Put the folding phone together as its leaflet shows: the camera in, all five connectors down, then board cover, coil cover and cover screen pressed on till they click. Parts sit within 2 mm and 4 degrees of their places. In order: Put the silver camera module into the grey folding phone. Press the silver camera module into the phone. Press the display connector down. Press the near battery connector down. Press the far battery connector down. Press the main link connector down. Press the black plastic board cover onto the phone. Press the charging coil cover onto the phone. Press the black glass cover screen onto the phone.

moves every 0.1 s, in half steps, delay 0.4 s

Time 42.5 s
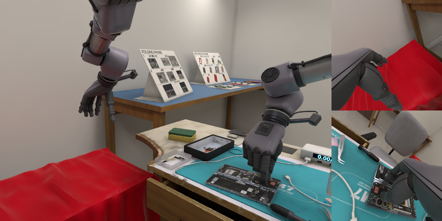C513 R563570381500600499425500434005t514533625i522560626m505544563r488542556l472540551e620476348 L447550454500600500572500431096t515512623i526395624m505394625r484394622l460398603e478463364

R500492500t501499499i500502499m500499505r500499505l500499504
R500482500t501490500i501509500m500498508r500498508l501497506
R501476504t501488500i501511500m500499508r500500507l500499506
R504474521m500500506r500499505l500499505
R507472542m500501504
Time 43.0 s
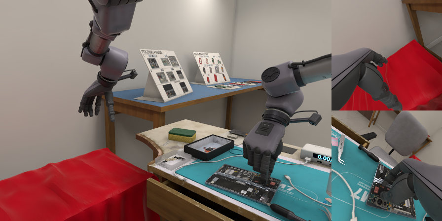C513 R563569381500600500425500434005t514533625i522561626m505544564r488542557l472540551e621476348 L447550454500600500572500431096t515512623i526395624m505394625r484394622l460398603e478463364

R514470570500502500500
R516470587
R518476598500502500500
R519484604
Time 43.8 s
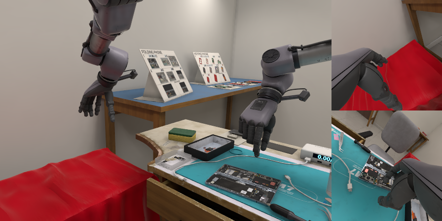C513 R567558404501600500424500435022t515521624i523572625m505544574r489540566l473538560e634473370 L447550454500600500572500431096t515512623i526395624m505394625r484394622l460398603e478463364

R520500607502502500500
R518502606502504500500
R519502604
R518504606500502500500
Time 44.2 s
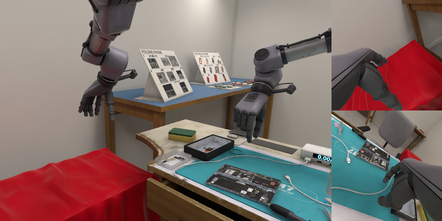C513 R571558428501600499423500436022t515521624i523572625m505544574r489540566l473538560e638469396 L447550454500600500572500431096t515512623i526395624m505394625r484394622l460398603e478463364

R519510604
R517516602
R516520589500502500500
R512522570
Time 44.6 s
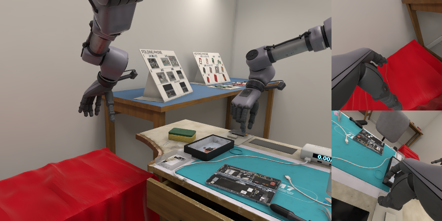C513 R575558451500600500422500438022t515521624i523572625m505544574r489540566l473538560e633467412 L447550454500600500572500431096t515512623i526395624m505394625r484394622l460398603e479463364

R508518547
R506514530
hold
R502502502502502498500
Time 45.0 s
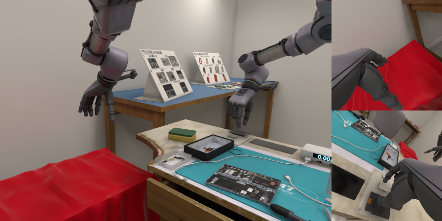C513 R579561472499600499421499439022t515521624i523572625m505544574r489540566l473538560e619472424 L447550454500600500572500431096t515512623i526395624m505394625r484394622l460398603e479463364

hold
hold
R500516502
R500532500
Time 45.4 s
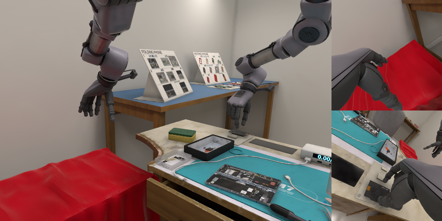C513 R579563478500600500421499439022t515521624i523572625m505544574r489540566l473538560e610473429 L447550454500600500572500431096t515512623i526395624m505394625r484394622l460398603e478463364

R498530498
R500518500
R500510502
R500506500
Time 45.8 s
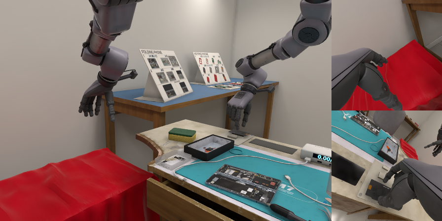C513 R580566478500600500420500440022t515521624i523572625m505544574r489540566l473538560e609474429 L447550454500600500572500431096t515512623i526395624m505394625r484394622l460398603e478463364

hold
hold
Rt500503500i500499500
Rt500506500i500496500
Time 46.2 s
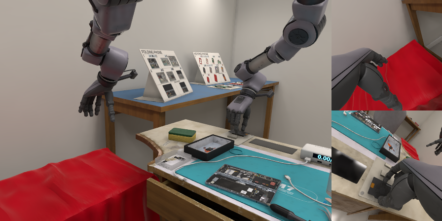C513 R580569478500600500420500440022t515521624i523572625m505544574r489540566l473538560e603475430 L447550454500600500572500431096t515512623i526395624m505394625r484394622l460398603e478463364

hold
Rt500506500
Ri500495500
Rt500500499
Rt500504499i500497499m500500499
Rt501509498i500493498m500500497r500500498l500500498
Rt501511498i500492498r500500497
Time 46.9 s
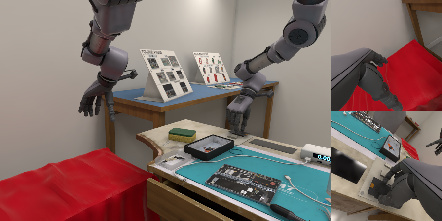C513 R580569478500600500420500440017t515525625i523571626m505544574r489540566l473538560e603475430 L447550454500600500572500431096t515512623i526395624m505394625r484394622l460398603e478463364

Rm500500497r500500497l500500497
Rm500500497r500500497
Rm500500497r500500497l500500498
Rm500500497r500500497l500500498
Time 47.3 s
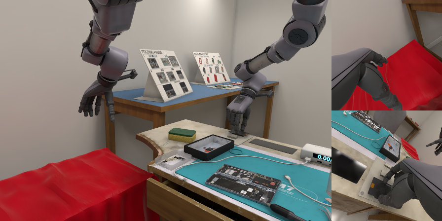C513 R580569478500600500420500440017t515525624i523571625m505544572r489540565l473538559e603475430 L447550454500600500572500431096t515512623i526395624m505394625r484394622l460398603e478463364

R500502498
R500496498m500500497r500501497l500500498
R500486498
R497472493m500500497r500501498l500501498
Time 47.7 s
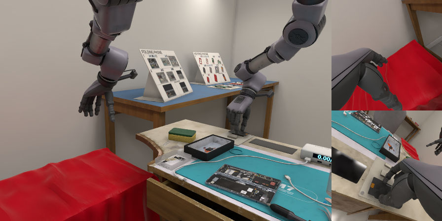C513 R580569478500600500420500440017t515525625i523571625m505544569r489540561l473538556e603475430 L447550454500600500572500431096t515512623i526395624m505394625r484394622l460398603e478463364

R494464480
R487464456500498500500m500501498r500501499l500501498
R478464432
R469474414498498502500
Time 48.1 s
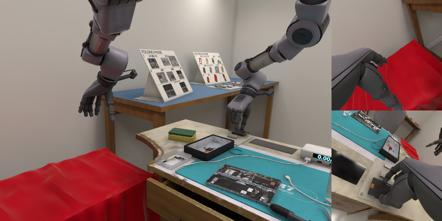C513 R580567478500600500420500440017t514526624i523571626m505544566r488541557l473538554e606475430 L447550454500600500572500431096t515512623i526395624m505394625r484394622l460398603e478463364

R467484405498496502500r500501499l500501499
R466492403
R465498405500498502500
R466500403500496502500
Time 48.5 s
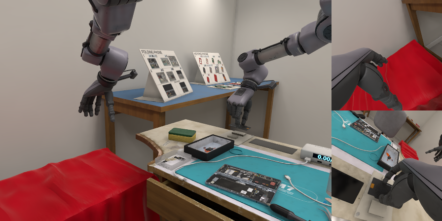C513 R576559466501600501421501439017t514526624i523571626m505545563r488542556l473539552e621472422 L447550454500600500572500431096t515512623i526395624m505394625r484394622l460398603e478463364

R466500401
R466500403500498500500
R467500405500496500500
R466502403
